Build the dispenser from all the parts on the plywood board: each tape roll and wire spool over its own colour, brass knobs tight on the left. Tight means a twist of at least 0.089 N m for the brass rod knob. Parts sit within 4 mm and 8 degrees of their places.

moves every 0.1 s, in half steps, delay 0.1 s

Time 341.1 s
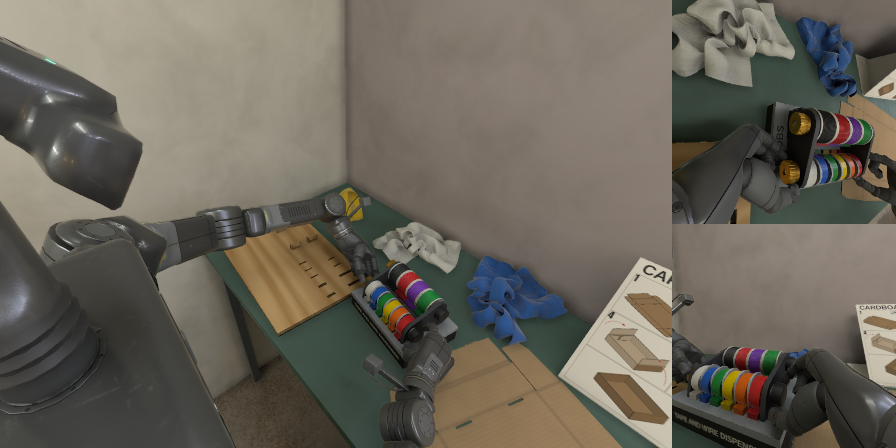C537 R544665369495561579575450543023t515520625i515573625m507543574r490540566l479539559e513653244 L521666413513535407439429465023t515480624i516428626m506456573r490460564l478461558e438613403

hold
Li499497500
hold
Rt500504500i500498501 Lt500497500i499500501m500500502r500500502l501500501
Rt500506500i500496501 Lt500496500i500503500
Ri500495500 Lt500496500i500504500m500500501
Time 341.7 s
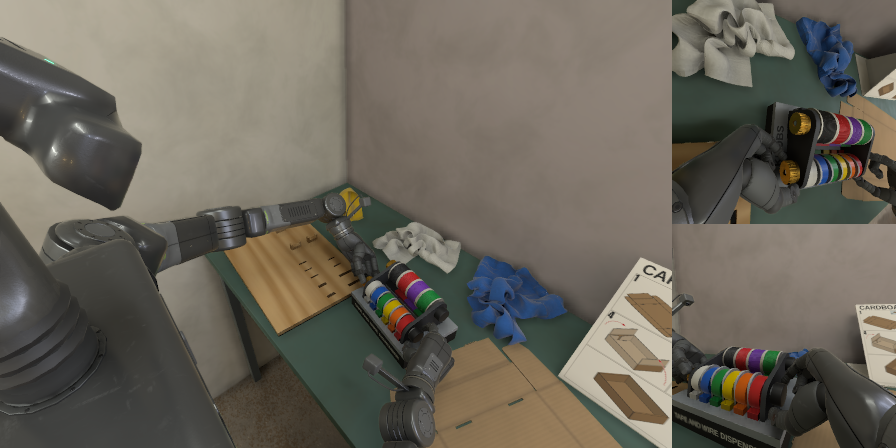C537 R544665369495561579575450543020t515522625i515572626m507543574r490540566l479539559e513653244 L521666413513535407439429465021t515479624i515428625m506457574r490460565l479461559e438613403

Rt500505500i500493500 Lt500501500i500504500
Rt500502499i500496499 Li500504500
Rt501508498i501490498m500500499r500500499l500501499 Li500504500
Rt501515496i502484495m500500497r500500497l501500497 Li500504500
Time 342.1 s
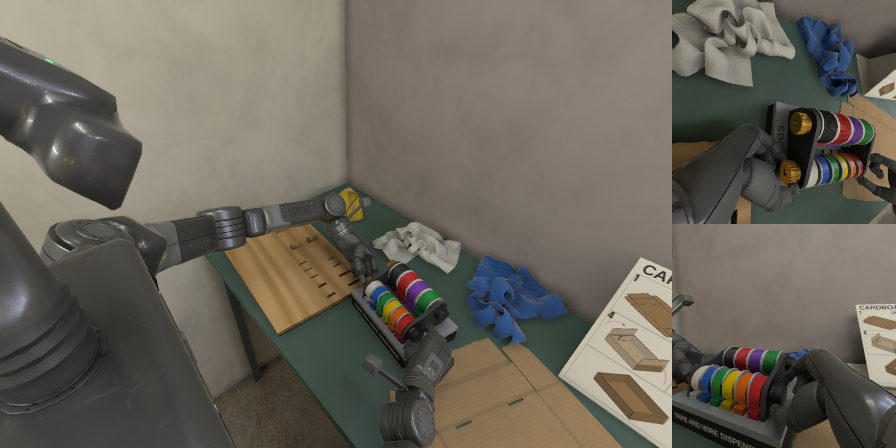C537 R544665369495561579575450543016t515525624i515569626m507543574r490540566l478539559e513653244 L521666413512535407439429465020t515479624i515433625m506457574r490460566l479461559e438614403

Rt502518495i503482494l501501497 L500496496i500504500
Ri503482495m500500497r500500497 Lt500494499i500504499r500500499
Rm500500497r500500497l501501497 Lt501488498i502510497m500500497r500500497l500500498
Rm500500497 Lt501482496i502516494
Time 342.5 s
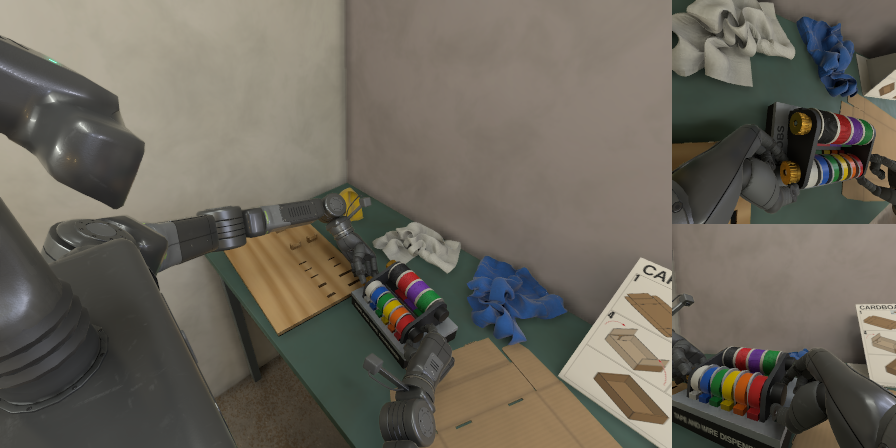C537 R544665369495561579575450543014t515526624i515568625m507543570r490540562l479540556e513653244 L521666413512535407439429465017t515478624i515435625m506457573r491460565l479461559e438614403

Rm500500497r500500497l500500498 Lm500500497r500500497l500500497
R500496498498500504500m500500497r500500497l500500498 L498496498504500494500t501483496i502516495m500500497r500500497
R504494500488500522500 L498496496512500478500m500500497l501500498e460506504
R506494500476500542500m500500497r500501497l500501498 L496494496524500456500m500500497r500500497l501499498
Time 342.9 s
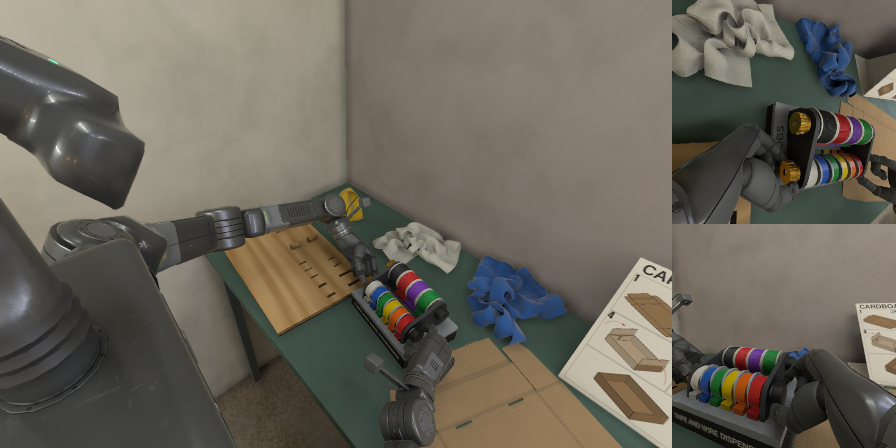C537 R544665369492563578578455544014t515526624i515568625m507543566r490540559l479540553e516652244 L521666413514537408435434463016t515477624i515435625m506456569r491460562l479461556e435614404

R510496502462500564500 L494492494536500436500m500500497l500499498
R512498504454500578500 L494492492546500422500m500500497r499500497l500500498
R514500504448498586500m500501499r499501499l500501499 L492494492550500414500m500500497l500500498
R512502504448498588500 L492494492550500412500
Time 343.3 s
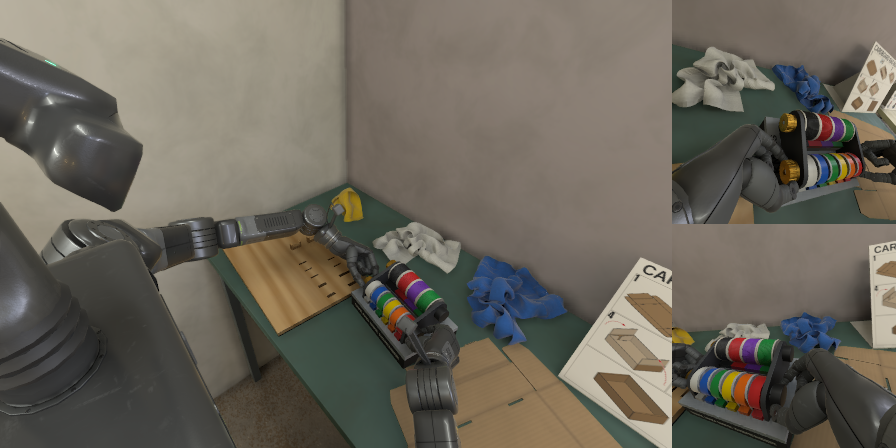C537 R545665370459570559587509549015t515525624i516567625m507543564r490541557l478541551e537642251 L520666412535550421414484451016t515476624i515434625m507456566r490460559l479460553e417622399

R512504504448500588500 L492498492550500412500t501485497m500499498r500499498l500499498
R512506502452500584500i502484495m500501499r500502499 L490500492548498414500
R508506502460500570500 L490502492538498428500
R506504500470498552500 L492502494528498448500m500499499r500498499l500499499
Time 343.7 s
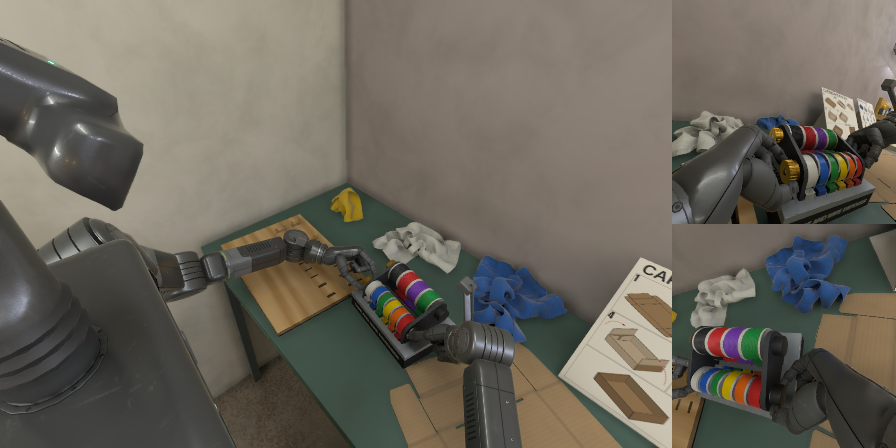C537 R546665370424553538565567537016t515525624i516566625m507545563r490543556l478542551e544634266 L520665412563545437423545456016t515476624i515434625m507455564r490459557l478459551e415638384

R504502500484500528500 L496500494516500472500
R502500498494500510500
hold
hold
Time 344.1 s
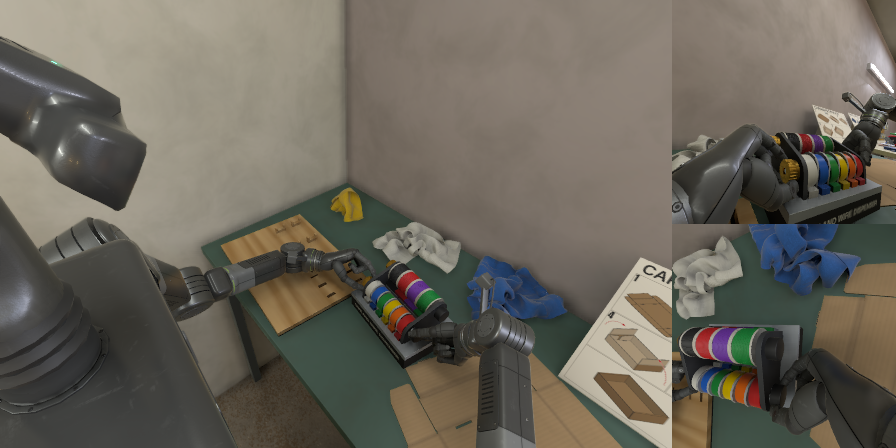C537 R546665370418545534556577532016t515525624i516566625m507545563r490543556l478542551e545631270 L520665412568541440429558459016t515475624i515434625m507455563r490458556l478458551e418641381

hold
Rt502518496i501486496 Lt500487497i503517495
R500498498500500498500t501509498i501493498 Lt500494499i501508498e498494506
R500498496502500494500t500500499i501500500 L500498496496500506500t501500500i500499500
